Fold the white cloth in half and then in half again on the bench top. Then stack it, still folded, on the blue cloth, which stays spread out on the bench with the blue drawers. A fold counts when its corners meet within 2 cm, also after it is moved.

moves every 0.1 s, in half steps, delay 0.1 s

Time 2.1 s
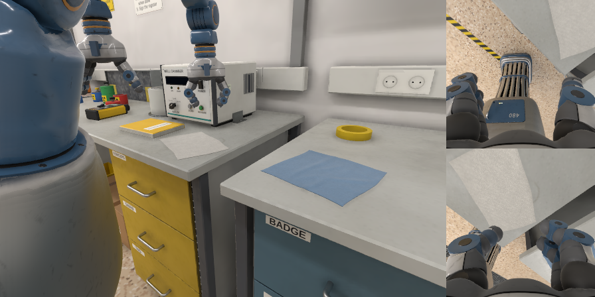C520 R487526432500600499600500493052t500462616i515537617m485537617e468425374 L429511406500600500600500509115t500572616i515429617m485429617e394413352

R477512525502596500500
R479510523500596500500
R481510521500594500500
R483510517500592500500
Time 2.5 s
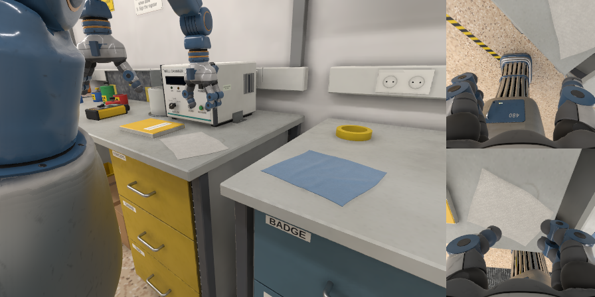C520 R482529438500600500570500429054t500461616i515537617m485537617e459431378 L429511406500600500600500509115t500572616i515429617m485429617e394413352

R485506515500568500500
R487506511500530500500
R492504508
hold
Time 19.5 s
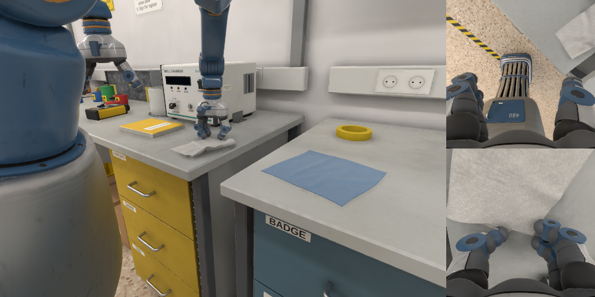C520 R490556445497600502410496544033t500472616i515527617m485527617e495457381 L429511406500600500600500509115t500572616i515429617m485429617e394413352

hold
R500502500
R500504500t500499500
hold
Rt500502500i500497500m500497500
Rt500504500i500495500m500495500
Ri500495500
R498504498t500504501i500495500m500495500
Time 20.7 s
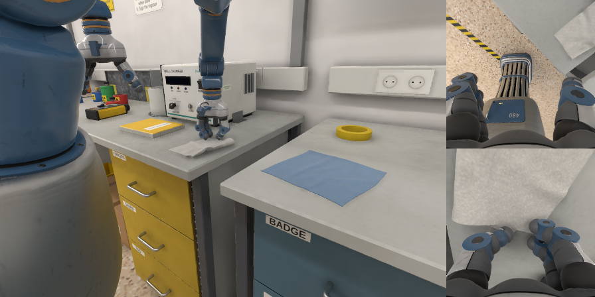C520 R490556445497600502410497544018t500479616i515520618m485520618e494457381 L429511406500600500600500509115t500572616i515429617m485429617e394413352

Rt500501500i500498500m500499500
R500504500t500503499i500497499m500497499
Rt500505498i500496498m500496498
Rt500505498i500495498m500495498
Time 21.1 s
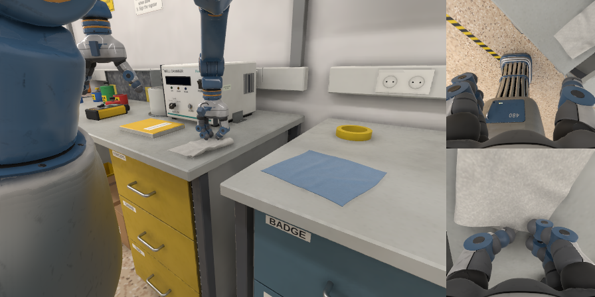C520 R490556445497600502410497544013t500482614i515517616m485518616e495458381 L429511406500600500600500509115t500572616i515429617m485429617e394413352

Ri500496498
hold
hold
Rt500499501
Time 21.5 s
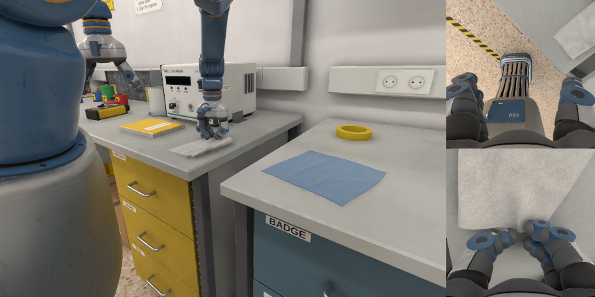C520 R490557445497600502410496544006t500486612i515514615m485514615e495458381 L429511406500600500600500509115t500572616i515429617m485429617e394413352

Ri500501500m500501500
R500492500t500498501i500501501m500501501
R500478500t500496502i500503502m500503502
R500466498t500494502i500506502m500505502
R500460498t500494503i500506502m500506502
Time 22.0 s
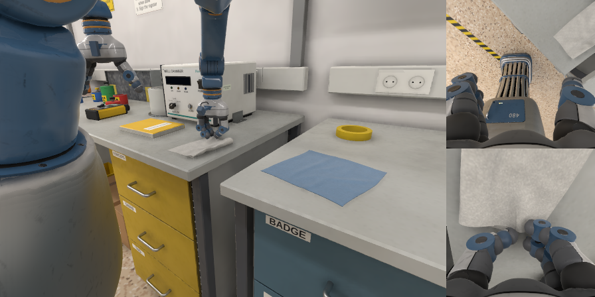C520 R490554445497600502410496544009t500484614i515515616m485515616e495455380 L429511406500600500600500509115t500572616i515429617m485429617e394413352

R500466498500520500500t500495502
R502476498500558500500
R504484498500584500500
R506486496500592500500
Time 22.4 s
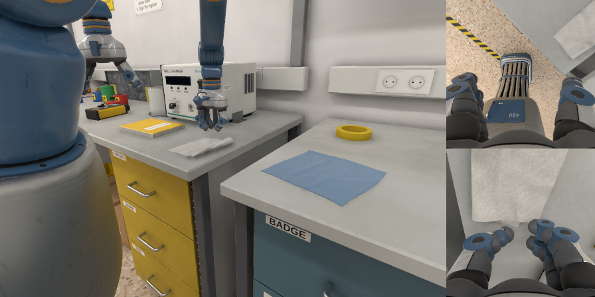C520 R490547445498600503427496568019t500478616i515520617m485520617e493449379 L429511406500600500600500509115t500572616i515429617m485429617e394413352

R506486496500592500500
R506484496500592500500
R506486494498592500500
R508486496498592500500
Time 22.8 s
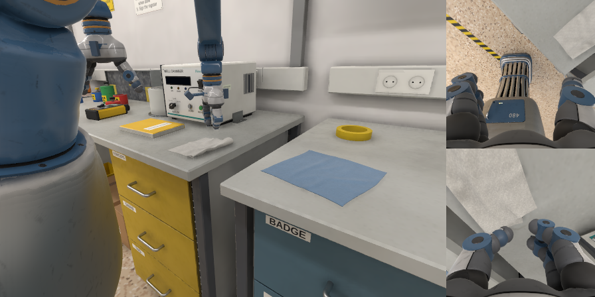C520 R491544444500600503487497599020t500478616i515520617m485521618e488444380 L429511406500600500600500509115t500572616i515429617m485429617e394413352

R506488496500592502500
R506492496500592502500
R506498496498592500500
R506500496498592500500
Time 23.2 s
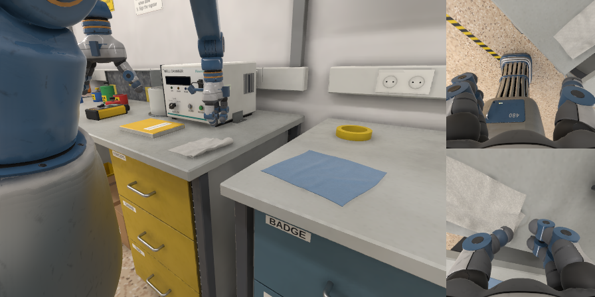C520 R493542444501600502554498584020t500478616i515520617m485521618e483443381 L429511406500600500600500509115t500572616i515429617m485429617e394413352

R506500496500590500500
R506500496500590500500
R506500494500592502500
R506500496500592502500
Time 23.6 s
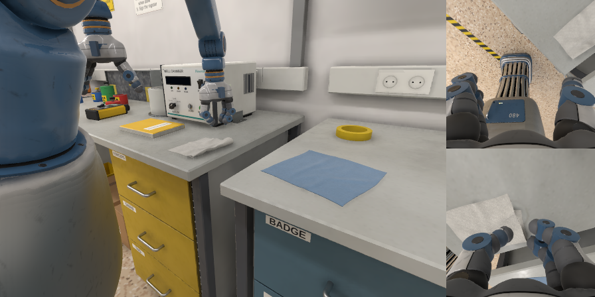C520 R494543443502600500595498531020t500478616i515520617m485521618e479443382 L429511406500600500600500509115t500572616i515429617m485429617e394413352

R506500496500592500500
R506498496500592500500
R506498496500592502500
R506500496500592502500
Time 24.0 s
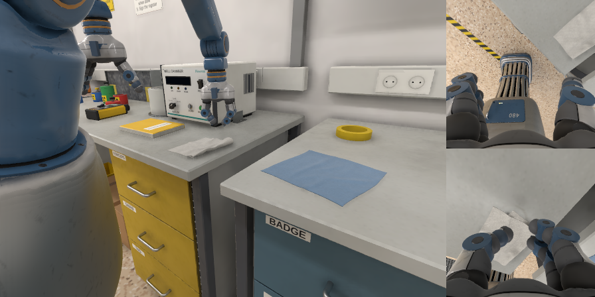C520 R496542442501600499593499462020t500478616i515520617m485521618e475443383 L429511406500600500600500509115t500572616i515429617m485429617e394413352

R504500496500570500500
R502498498500534498500
hold
hold
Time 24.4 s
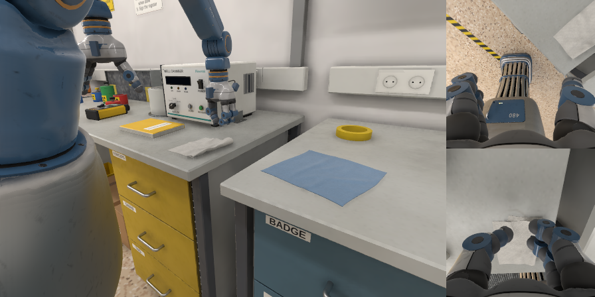C520 R497542442501600499569499428020t500478616i515520617m485521618e473444383 L429511406500600500600500509115t500572616i515429617m485429617e394413352

hold
R496520496498502498500
R494538494494506496500
R494546494492508494500
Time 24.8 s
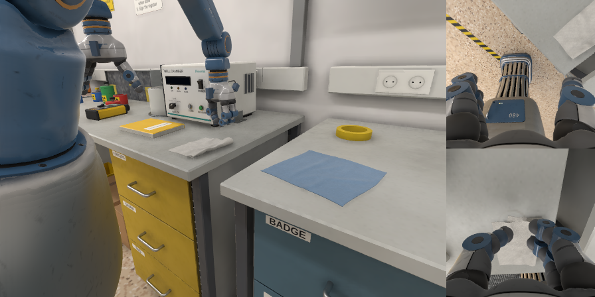C520 R496546441502600498568497427020t500478616i515520617m485521618e472447385 L429511406500600500600500509115t500572616i515429617m485429617e394413352

R496546496494508494500
R498538498496504496500
R502528498498502498500
R502514498
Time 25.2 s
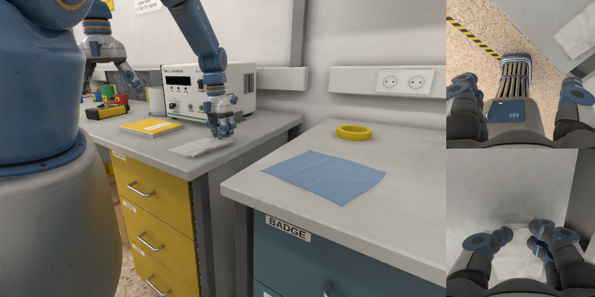C520 R496554441505600493565491424020t500478616i515520617m485521618e470454387 L429511406500600500600500509115t500572616i515429617m485429617e394413352

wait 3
R500502498
R500504498
hold
Rt500496501i500503500m500503500
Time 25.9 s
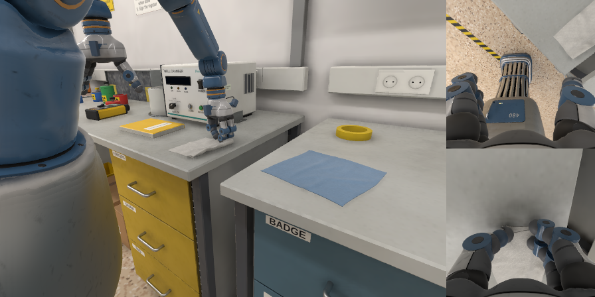C520 R496556441505600494565492424019t500479615i515520617m485521618e470454387 L428511406500600500600500509115t500572616i515429617m485429617e394413352

R502506496t500495501
R504506494
R504504494500498502500t500492501i500504500m500504500
R506506494i500503500m500502500
R506506494500498500500t500489500i500505500m500505500
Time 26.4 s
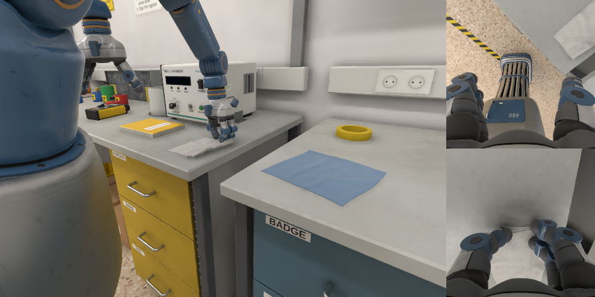C520 R496556440504600494565493425026t500475615i515524617m485524617e471454387 L428511406500600500600500509115t500572616i515429617m485429617e394413352

R504504492502496500500t500491501i500503500m500503500
R504504494t500488500i500506500m500506500
R504504494500498500500t500491501i500504500m500504500
R504506494500498500500t500488500i500506500m500506500
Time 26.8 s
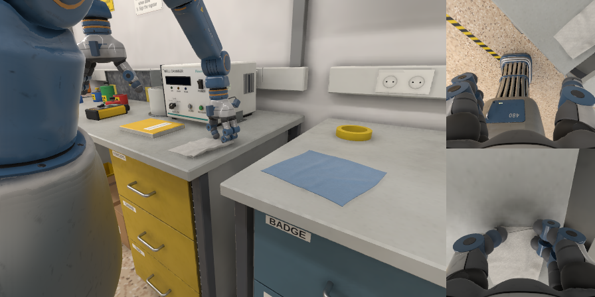C520 R497556439504600496567494426038t500467615i515528617m485528617e472452386 L429511406500600500600500509115t500572616i515429617m485429617e394413352

R504504496500498500500i500505500m500505500
R502504496500498500500t500489500i500506500m500506500
R502504496t500492501i500505500m500505500
R502504496498498500500
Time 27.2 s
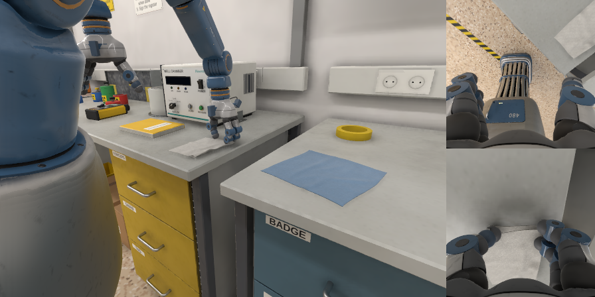C520 R498556438504600497568495427052t500458615i515533617m485533617e473451386 L429511406500600500600500509115t500572616i515429617m485429617e394413352

Ri500499500m500499500
Rt500504500i500496499m500495499
Rt500508500i500493499m500493499
Rt500510499i500493499m500493498
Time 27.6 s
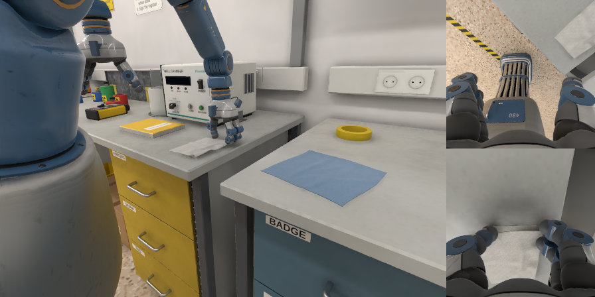C520 R499556438503600497568495427054t500457615i515533617m485533617e473451386 L429511406500600500600500509115t500572616i515429617m485429617e394413352

Rt500509499
Ri500496499m500496499
Rt500503500i500497500m500497500
hold
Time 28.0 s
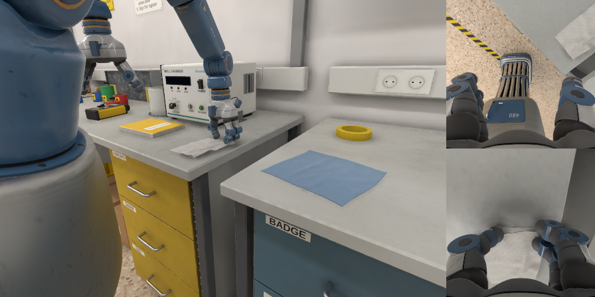C520 R499556438503600496568495427039t500466614i515528616m485527616e473451386 L429511406500600500600500509115t500572616i515429617m485429617e394413352

Rt500499501i500500501m500499501
Rt500499501i500500501
R502504496t500498501i500502501m500502501
R504504492t500500501i500503501m500503501
R507504490500498500500t500495501i500510500m500511501
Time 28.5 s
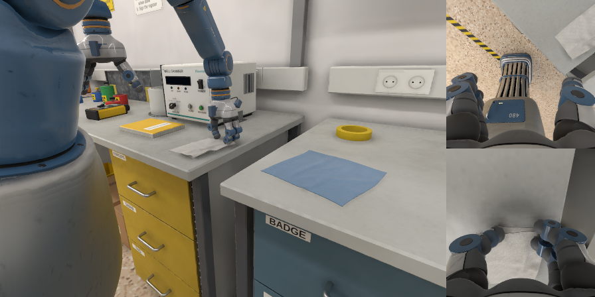C520 R499556438503600496568495427040t500465615i515528617m485527617e473451386 L428511406500600500600500509115t500572616i515429617m485429617e394413352

R509506490i500509500
R509506490t500495501i500509500m500509500
R506506492t500496501i500504500m500504500
R504506494t500494501i500506500m500506500
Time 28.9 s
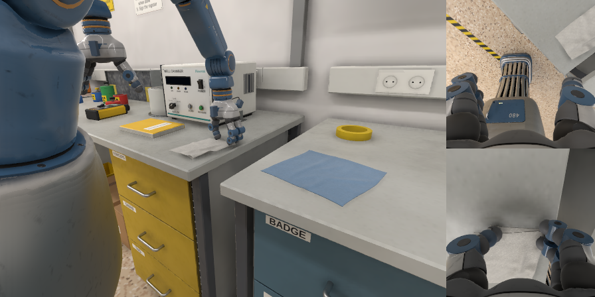C520 R500556437503600497569496428053t500461616i515537617m485536617e475450385 L428511406500600500600500509115t500572616i515429617m485429617e394413352

R504506494t500488500i500510500m500510500
R504498494t500486500i500510500m500510500
R502486498t500486500
R498472502t500491499
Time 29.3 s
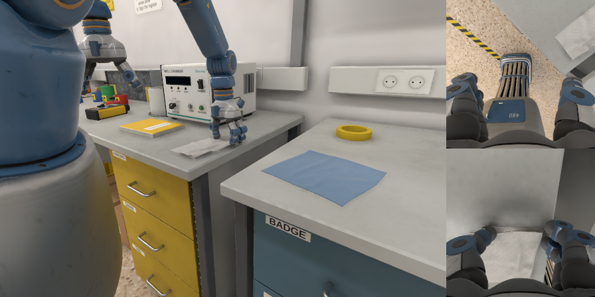C520 R501555436503600497569495428073t500450616i515545617m485545618e475449385 L429511406500600500600500509115t500572616i515429617m485429617e394413352

R494464504500500500500t500500499
R496472504t500504500
R498488502
hold
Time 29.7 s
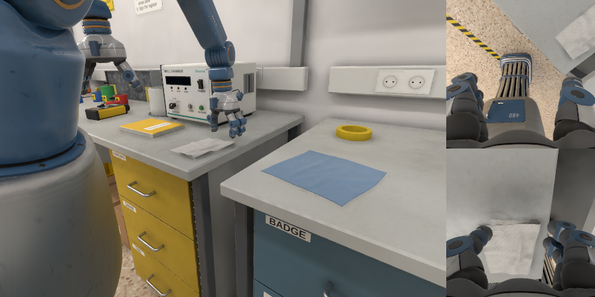C520 R500549437503600497569496428075t500449616i515547617m485546617e474446384 L429511406500600500600500509115t500572616i515429617m485429617e394413352

Rt500502500
Ri500499500m500499500
R498500500500502500500t500507500i500493500m500493500
R496502502t500512500i500488500m500488500
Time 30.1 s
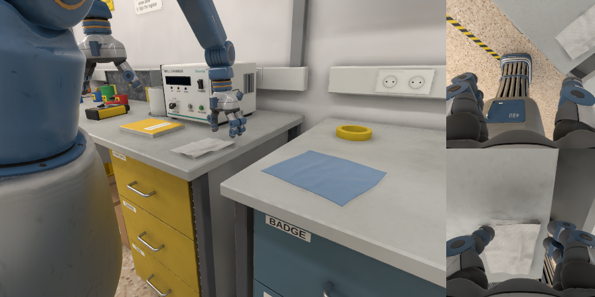C520 R500549437503600497568495427071t500452616i515546617m485545618e474446384 L429511406500600500600500509115t500572616i515429617m485429617e394413352

R496502506498502498500t500512500i500488500m500488500
R494502506498502498500t500512500i500488500m500488500
R494502506498502498500t500512500i500488500m500487500
R494502506t500512500i500488500m500487500
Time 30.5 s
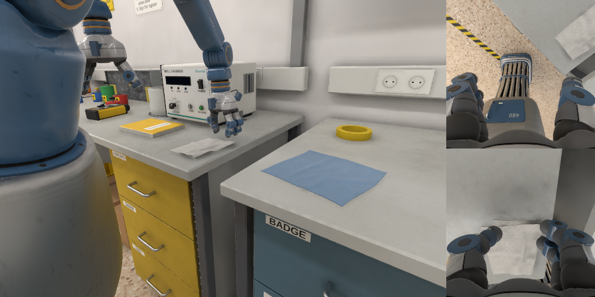C520 R499550438504600495567494426045t500465616i515533618m485533618e472448385 L429511406500600500600500509115t500572616i515429617m485429617e394413352

R494502506498502498500t500512500i500488500m500487500
R494502506t500512500i500487500m500487500
R494502508500502500500i500494499m500493499
R494502508500504500500i500493499m500494499
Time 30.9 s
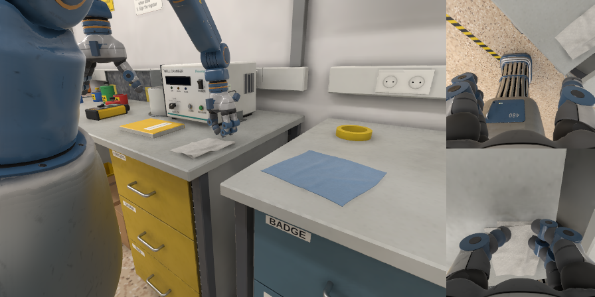C520 R497551440505600494566492426020t500478616i515521618m485520618e471449386 L429511406500600500600500509115t500572616i515429617m485429617e394413352

R494502506498502498500t500501499i500498499m500497499
R494500506498502498500t500503499i500496499m500496499
R494502506t500502500i500497500m500499500
R494502504498502498500t500502499i500499499m500499499
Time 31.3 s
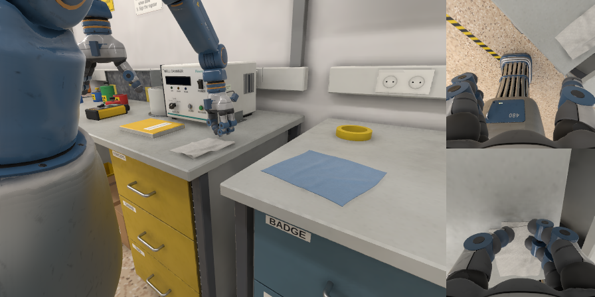C520 R496551441506600493565491424014t500481615i515518617m485517617e469451386 L428511406500600500600500509115t500572616i515429617m485429617e394413352

R496500504t500505498i500497498m500497498
R496500504t500499500i500501500m499500500
Rt500502500i500498500m500498500
Rt500503498i500497499m500497499
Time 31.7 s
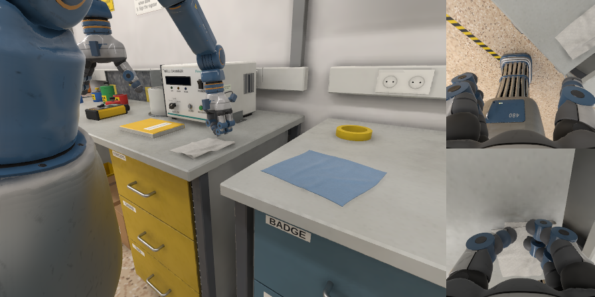C520 R495551442507599492564490424011t500482615i515517616m485516617e468453387 L429511406500600500600500509115t500572616i515429617m485429617e394413352

R500500500t500506497i500495498m500495498
Rt500498501i500501501m500502501
Rt500497502
R500506500
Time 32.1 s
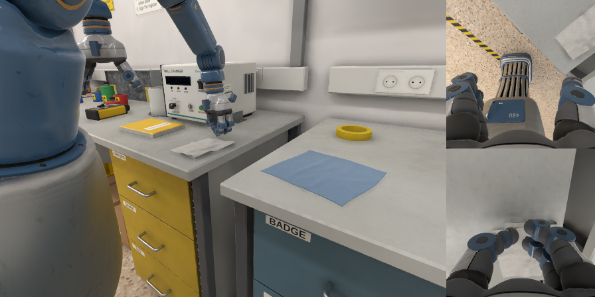C520 R495552442507599492564490424008t500484614i515515616m485514616e468453387 L429511406500600500600500509115t500572616i515429617m485429617e394413352

R500516500500502500500m500502501
R502520498
R500516498
R500510500
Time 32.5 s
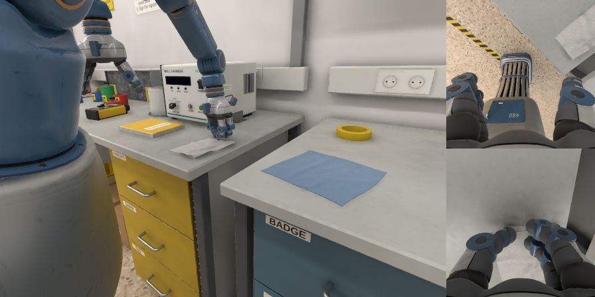C520 R495555442507599492564490424012t500482615i515517617m485516617e469456388 L429511406500600500600500509115t500572616i515429617m485429617e394413352

R500506500t500498500i500502500m500502500
R500504498502498502500t500496500i500503500m500503500
R502504494t500497501i500501500m500502500
R504504492502498502500t500492501i500505500m500505500
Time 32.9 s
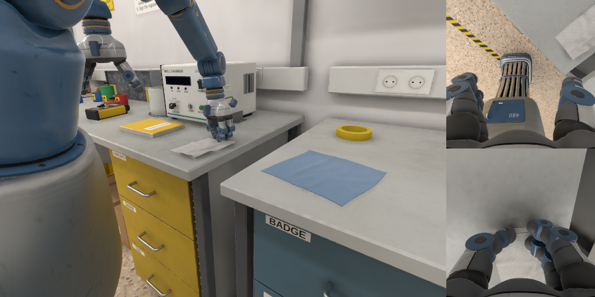C520 R495556442506600493564491424014t500481615i515518617m485518617e469455387 L429511406500600500600500509115t500572616i515429617m485429617e394413352

R504502492502496502500t500494501i500502500m500502500
R506504492502496502500t500489501i500507500m500507500
R506504494t500492501i500502500m500502500
R506502494500496502500t500487501i500507500m500507500
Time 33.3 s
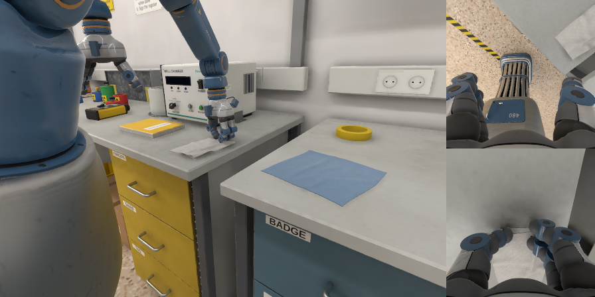C520 R496556441505600495566493425025t500475615i515522617m485522617e471454387 L429511406500600500600500509115t500572616i515429617m485429617e394413352

R504504494500496502500t500491501i500503500m500503500
R504504494500496500500t500486501i500508500m500508500
R504504494500496500500t500491501i500504500m500504500
R504504494t500487500i500508500m500508500
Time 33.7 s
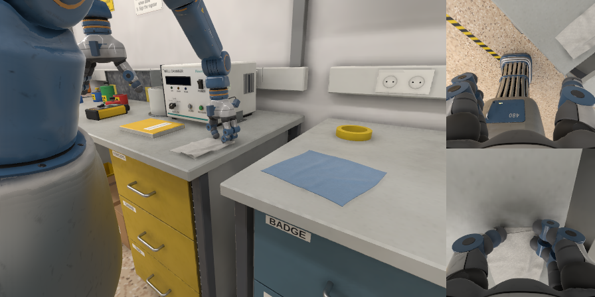C520 R498556440504600496568495427039t500466615i515528617m485527617e472453386 L429511406500600500600500509115t500572616i515429617m485429617e394413352

R504504494500496502500t500491500i500505500m500505500
R504504494t500488500i500508500m500508500
R506504494500498500500
R504502496500498500500
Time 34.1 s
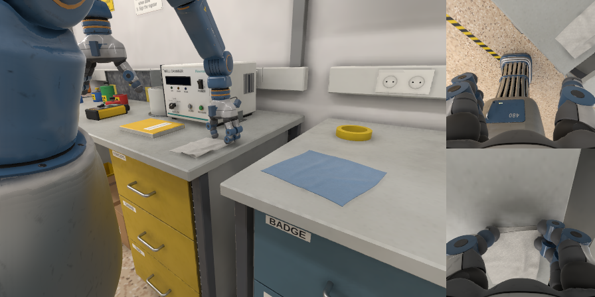C520 R499556439503600497570496429056t500456615i515534617m485534617e474452386 L429511406500600500600500509115t500572616i515429617m485429617e394413352

Rt500498501i500499500m500499500
R500492498t500506500i500495499m500495499
R500480498t500510500i500493499m500492499
R500470500t500511499i500493499
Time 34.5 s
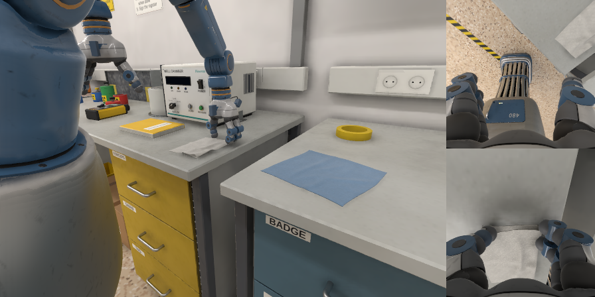C520 R499554439503600497570496429052t500457615i515532617m485532617e474450385 L429511406500600500600500509115t500572616i515429617m485429617e394413352

R500468498t500502501i500504501m500504501
R500476498t500501501
Rm500507501
hold
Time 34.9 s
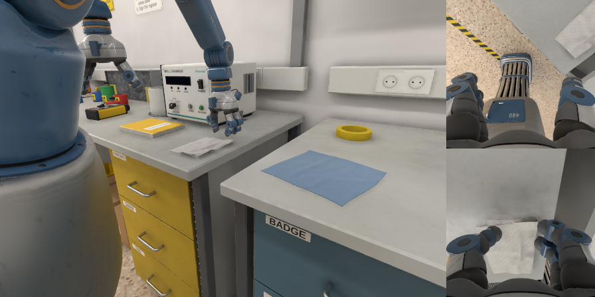C520 R499549439503600497570496429051t500461616i515535617m485534617e473447384 L429511406500600500600500509115t500572616i515429617m485429617e394413352

hold
R494500504500498498500t500502500i500499500m500499500
R489502509500496498500t500507500i500493500m500492500
R485504513502496498500t500513500i500488500m500488500
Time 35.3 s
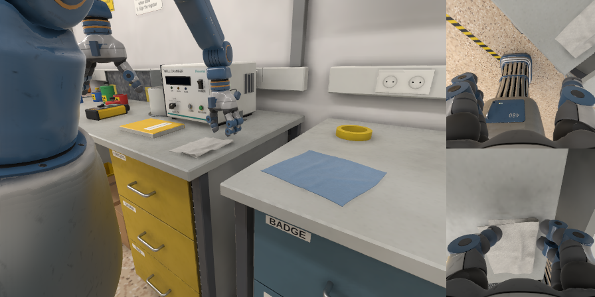C520 R498549440504600497571495430049t500463616i515535618m485535618e472448385 L429511406500600500600500509115t500572616i515429617m485429617e394413352

R485506515502496498500t500513500i500488500m500488500
R485508515500496498500t500507500i500495500m500495500
R487510511500496498500t500504499i500496499m500496499
R489512509502496498500t500503500i500497500m500497500
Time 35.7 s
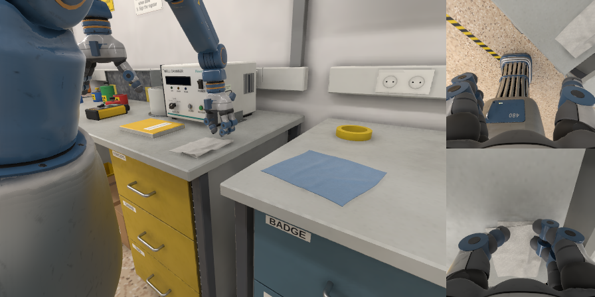C520 R495551443505600498573495432029t500474616i515526618m485525618e470450386 L429511406500600500600500509115t500572616i515429617m485429617e394413352

R492514506502496498500t500503499i500498499m500498499
R496514502t500505498i500496499m500496499
R498512502t500501500i500498500m500498500
R500510500t500503499i500498499m500498499
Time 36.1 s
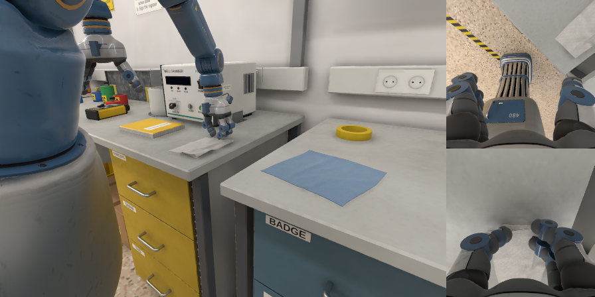C520 R494554444506600499574494433023t500477615i515523617m485522617e469453387 L429511406500600500600500509115t500572616i515429617m485429617e394413352

R500506500t500500501i500499501m500499501
R500502500t500501500i500499500m500499500
Rt500503499i500497499m500497499
Rt500501500i500499500m500499500
Rt500503499i500497499m500497499
Rt500499500i500501500m500501500
